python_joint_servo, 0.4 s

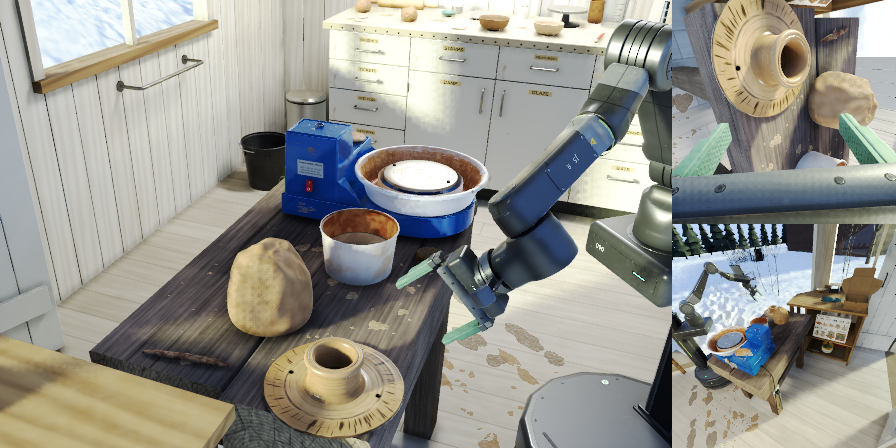R joints -25 57 53 130 -59 -2, 742 198 176, 53 -47 -70, 53 -46 71, 110. Torso joints 475. Base. Camera 1162 991 801, -28 -84 -47, -95 31 1
arm.servo_j([-0.429, 0.993, 0.932, 2.276, -1.032, -0.028])
arm.gripper.move(0.110)
torso.move(0.475)
base.move(0.000, 0.000, 0.000)

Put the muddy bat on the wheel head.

arm.servo_j([-0.470, 1.138, 0.687, 2.330, -1.104, -0.109])
